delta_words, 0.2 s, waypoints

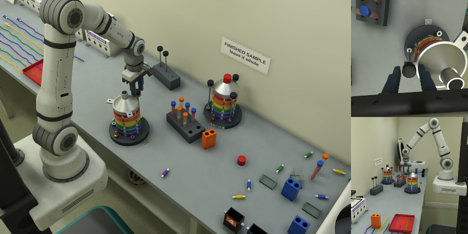R -154 1009 1114, 0 100 0, -59 0 -81, 34. Base. Camera 1203, 0 72 69, 100 0 0

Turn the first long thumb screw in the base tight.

R right 0 ccw 30 B500500500
